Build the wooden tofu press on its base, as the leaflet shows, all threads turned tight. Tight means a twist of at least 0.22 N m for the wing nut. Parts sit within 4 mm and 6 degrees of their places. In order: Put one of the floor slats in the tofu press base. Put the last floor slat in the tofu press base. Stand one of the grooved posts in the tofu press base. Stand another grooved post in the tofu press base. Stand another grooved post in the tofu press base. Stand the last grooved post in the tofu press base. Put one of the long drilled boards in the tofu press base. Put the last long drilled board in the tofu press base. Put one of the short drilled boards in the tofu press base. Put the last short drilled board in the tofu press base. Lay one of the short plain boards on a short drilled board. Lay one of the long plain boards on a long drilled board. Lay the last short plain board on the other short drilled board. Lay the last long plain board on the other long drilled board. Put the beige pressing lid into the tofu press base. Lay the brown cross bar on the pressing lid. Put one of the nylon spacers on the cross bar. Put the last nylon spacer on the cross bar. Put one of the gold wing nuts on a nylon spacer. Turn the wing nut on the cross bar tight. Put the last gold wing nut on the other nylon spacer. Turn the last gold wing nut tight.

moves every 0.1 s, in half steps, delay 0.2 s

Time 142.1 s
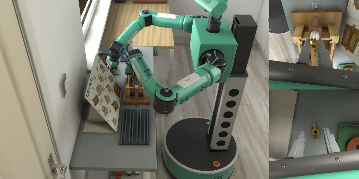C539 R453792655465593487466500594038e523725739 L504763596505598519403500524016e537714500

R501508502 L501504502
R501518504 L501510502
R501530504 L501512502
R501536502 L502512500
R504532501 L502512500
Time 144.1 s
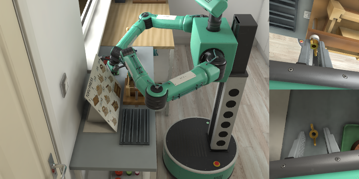C539 R453802656465593487466500594038e523729738 L504767596521598499497501600016e528717511

L506506501500500500536
hold
hold
hold
L500496500501500506500
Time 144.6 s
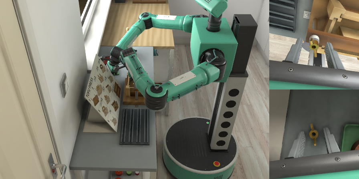C539 R453802656465593487466500594038e523730738 L504768597521598499498501600052e528718511

L500496500500500516500
L502494500500500525500
L502494500501500529500
L505494495501500523500
L512496484
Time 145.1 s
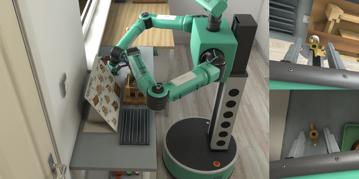C539 R453802656465593487466500594038e523729738 L504767597507600500498501600052e529717509

L526498475500492502500
L546498472500478500500e528496468
L542498469500468500500e531494466
L518498461500464498500
L489500460500464498500
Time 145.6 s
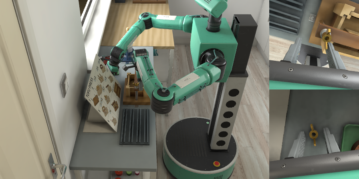C539 R453802656465593487466500594038e523730738 L511767591499600500487500599052e535716502

L464500471500464500500
L455500491498464500500
L457500516498462500500
L478498540500464500500
L505498555500464500500
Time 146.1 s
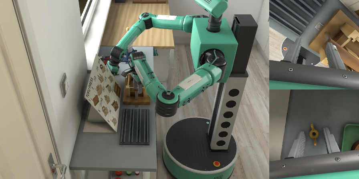C539 R453802656465593487466500594038e523730738 L504767584500600500454500589052e539716498

L530498556500464500500e466496539
L552498549500464500500e477492525
L562498531502464500500
L559498504500464500500
L541496477500464500500
